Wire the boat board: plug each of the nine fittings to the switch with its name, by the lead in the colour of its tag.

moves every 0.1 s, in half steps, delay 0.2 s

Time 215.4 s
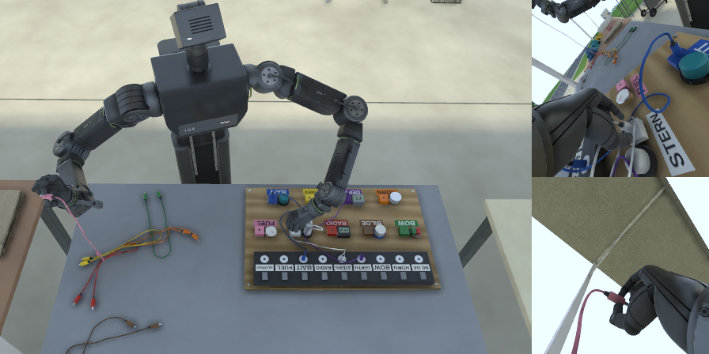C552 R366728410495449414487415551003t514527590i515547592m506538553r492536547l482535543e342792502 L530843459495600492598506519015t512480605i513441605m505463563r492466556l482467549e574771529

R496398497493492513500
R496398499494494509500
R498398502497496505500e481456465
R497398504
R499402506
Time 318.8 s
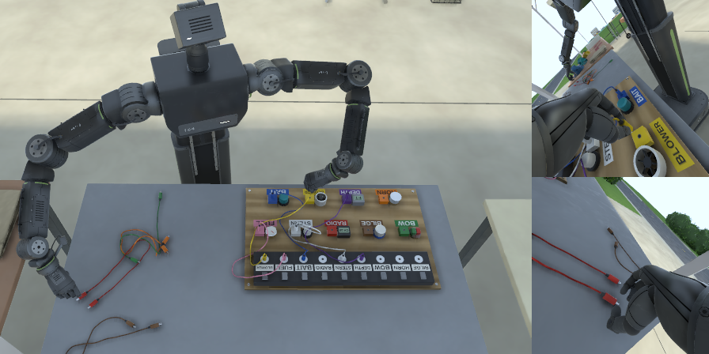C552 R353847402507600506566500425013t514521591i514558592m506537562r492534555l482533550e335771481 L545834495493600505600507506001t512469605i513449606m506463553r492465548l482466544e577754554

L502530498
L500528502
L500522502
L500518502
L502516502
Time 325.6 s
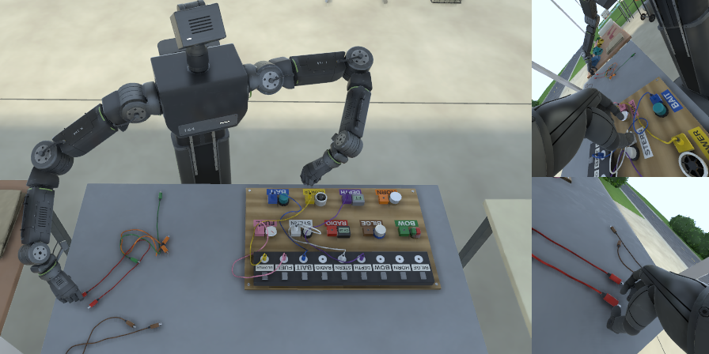C552 R354851399507600507569500428013t514521591i514558592m506537562r492534555l482533550e339776478 L541809483498600496598503522015t513480604i513442605m505463563r491466555l482467550e577744557

R502522498
R502516500
R502510502
hold
R499504504
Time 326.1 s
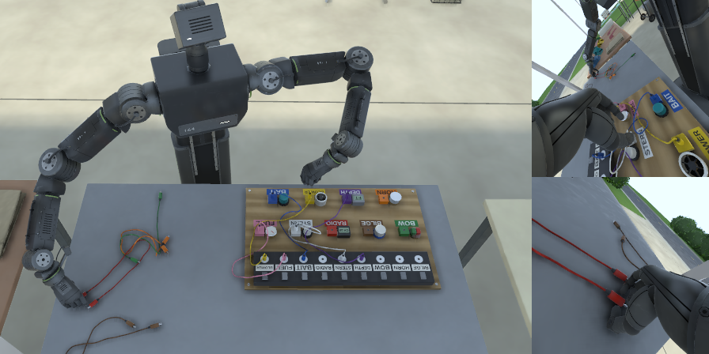C552 R355857398507600507570500429013t514521591i514558592m506537562r492534555l482533550e343781476 L541809483498600496598503522015t513480604i513442605m505463563r491466555l482467550e577744557

hold
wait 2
Rt500505500i500495500
hold
hold
Ri500496500
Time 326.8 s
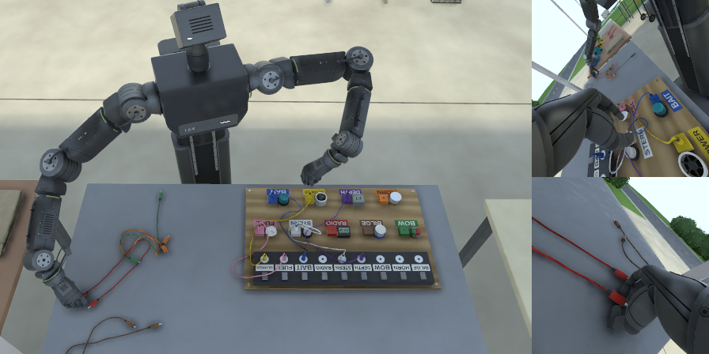C552 R355857398507600507570500429010t514523590i514556591m506537562r492534555l482533550e343782476 L541809483498600496598503522015t513480604i513442605m505463563r491466555l482467550e577744557

Ri500496501
Ri500496501
Rt500502501i500496501
Rt500499500i500499500
Rt501502499i501498499r500500499
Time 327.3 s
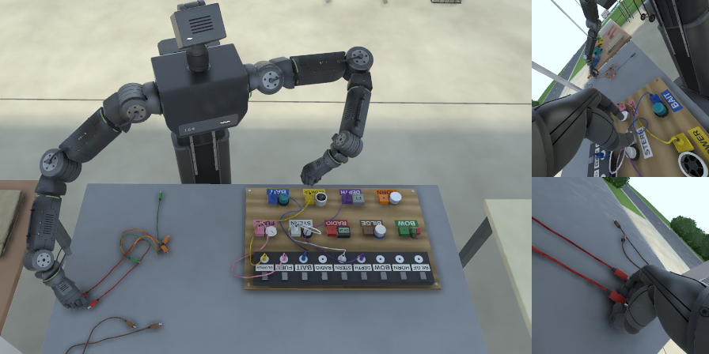C552 R355857398507600507570500429004t514526590i515550591m506537562r492534555l482533550e343782476 L541809483498600496598503522015t513480604i513442605m505463563r491466555l482467550e577744557

Rt501504497i501496497m500500497r500500498l500500498
Rt501505497i501495497l501500498
Rt501505498r500500497
R503496505t501505499i501495499m500500497l501501498
R507488508r500500498
R514472513i501494499m500500497r500500498l500500498
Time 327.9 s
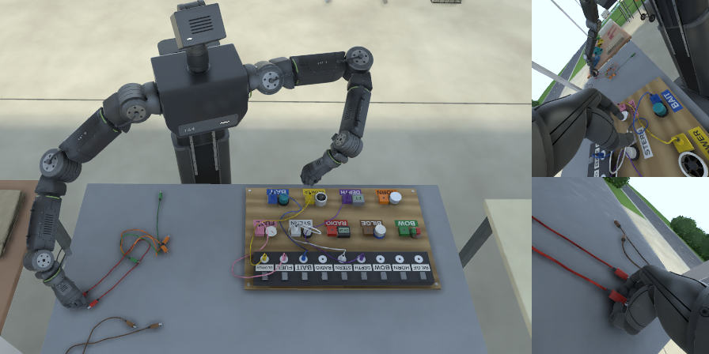C552 R355857398507600507570500429002t515528589i516549590m506537559r492534553l482533548e343782476 L541809483498600496598503522015t513480604i513442605m505463563r491466555l482467550e577744557

R524448523t501506498i501494497m500500497r500500498l500500498
R536420534501502504500
R552394546505504513500t501507498i501493497m500500498r500500498l500500498e437356517
R564380554510506520500e449314491
R570376558513508525500m500501498r500501498l500501498e471290473 Le500500500
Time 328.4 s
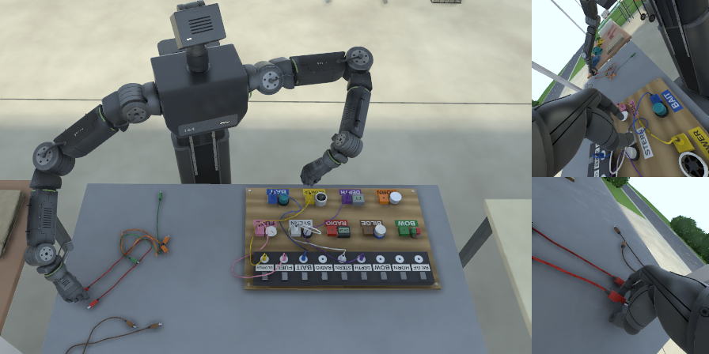C552 R358851401506600507570501428002t515528590i516548591m506537555r492533550l482534545e337775480 L541809483498600496598503522015t513480604i513442605m505463563r491466555l482467550e577744557

R571374560513510525500e499286465
R569368561513512525500e529286461
R568360563512512523500e549290473
R564354567510512520500t501507497i500493496r500501499e560304496
R560346566505510513500e559328529
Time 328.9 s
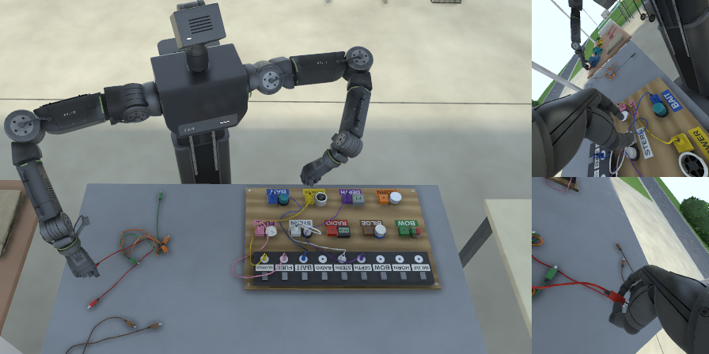C552 R370827411490599513564517425002t515528590i516548592m506538553r492534548l482535543e332736476 L541809483498600496598503522015t513480604i513442605m505463563r491466555l482467550e577744557

R555342567501508506500e548354563
R550338566495504497500e530388600
R544336564488502489500
R540334562482498480500
R537334559478496471500
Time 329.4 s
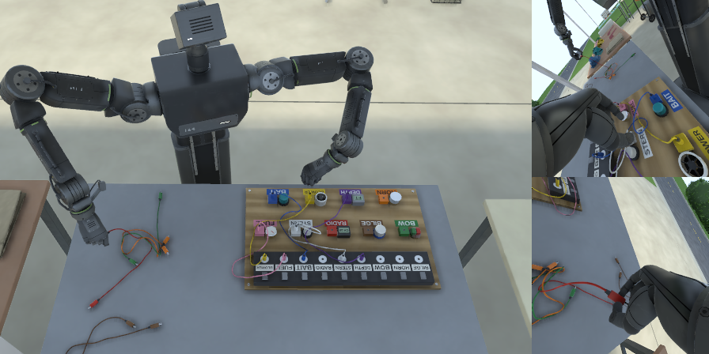C552 R381797423482597516558524422002t515528590i515548592m506538553r492535547l482535543e342702482 L542809483498600496598503522015t513480604i513442605m505463563r491466555l482467550e577743557

R533332556473492464500
R530330553470488459500e460572653
R524330550466486456500e460596631
R521334547467484454500e459616598
R516342542466484456500
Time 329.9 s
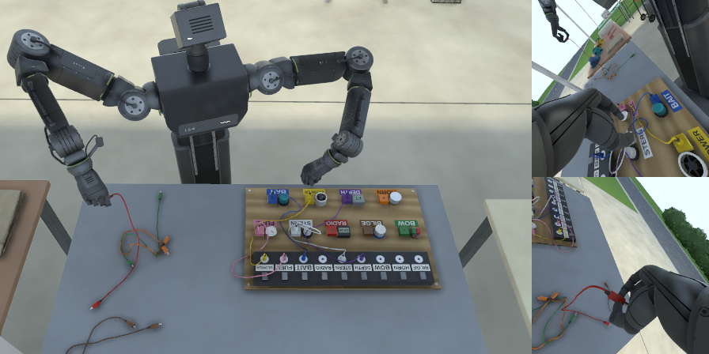C552 R389765434500600500562501421002t515528590i515548592m506538553r492535547l482535543e338702513 L541809484498600496598503522015t513480604i513442605m505463563r491466555l482467550e577744557

R513352537470484459500
R508366530473486464500e471590510
R507380526476488468500e475574491
R506390522479490473500
R504396519482492478500e482542470
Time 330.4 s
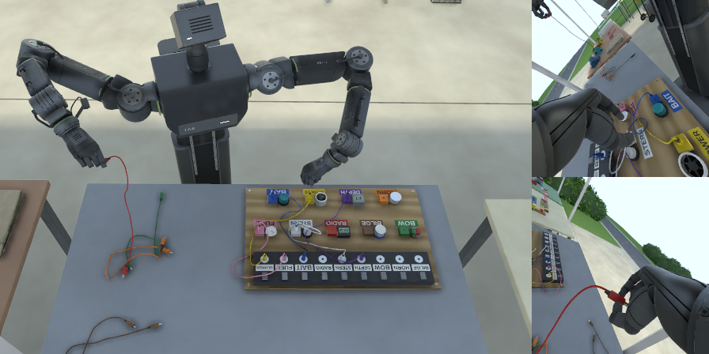C552 R394735441528594481564467431002t515528590i515548592m506538553r492535547l482535543e331721527 L541809484498600496598503522015t513480604i513442605m505463563r491466555l482467550e577744557

R502398519485494483500e484530458
R503398517490496488500e489508457
R503398515
R503398513e498474442
R501400513e499472438
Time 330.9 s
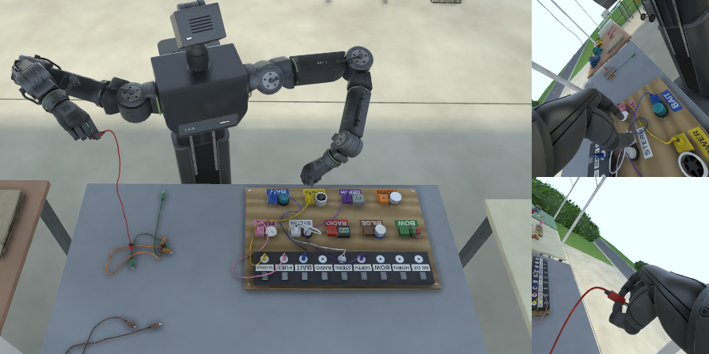C552 R395714444542586472562450439002t515528590i515548592m506538553r492535547l482535543e328729521 L541809483498600496598503522015t513480604i513442605m505463563r491466555l482467550e577744557

R500406510e503466447
R498418508e507460465
R498434508e510462482
R501454506e510468492
R499472506
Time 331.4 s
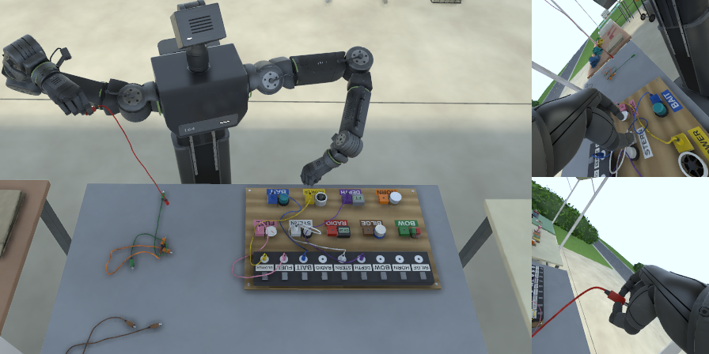C552 R395695446543586472561449439002t515528590i515548592m506538553r492535547l482535543e328722511 L541809483498600496598503522015t513480604i513442605m505463563r491466555l482467550e577744557

R499484504
hold
hold
hold
hold
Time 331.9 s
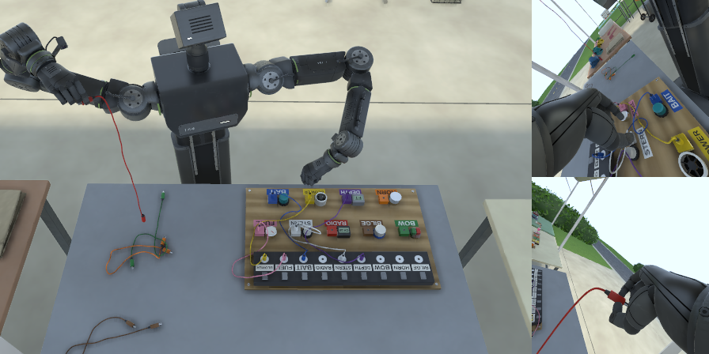C552 R395689447543586472561449440002t515528590i515548592m506538553r492535547l482535543e329718510 L541809483498600496598503522015t513480604i513442605m505463563r491466555l482467550e577744557

hold
hold
hold
hold
hold
